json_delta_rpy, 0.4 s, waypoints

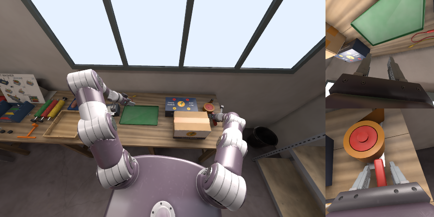R 658 -389 26, 62 5 -78, 8 -100 0, 56. L 530 333 258, 47 -33 -82, 56 83 0, 47. Base. Head 8 53. Camera 18 10 905, 60 8 -80, 14 -99 0

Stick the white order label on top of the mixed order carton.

{"right": {"position": {"x": -21.9, "y": -2.2, "z": 33.1}}, "left": {"position": {"x": -9.3, "y": 24.2, "z": -13.7}, "rotation": {"roll": -7.7, "pitch": 2.4, "yaw": 8.5}}, "base": {"forward": -0.1, "left": 0.2, "turn_left": 0.0}}
